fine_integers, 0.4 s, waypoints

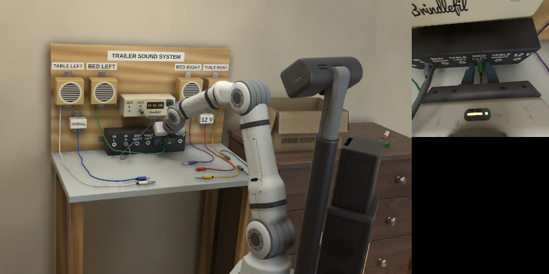R 617 -341 55, 53 -45 -72, -65 -76 0, 26. Base. Camera -257 1293 686, 37 -88 -31, -91 -41 9
61665,-34123,5452,25308,-9282,10297,2588,0,0,0

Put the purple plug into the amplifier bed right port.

60423,-32991,7289,25752,-8922,10081,2588,8,0,0
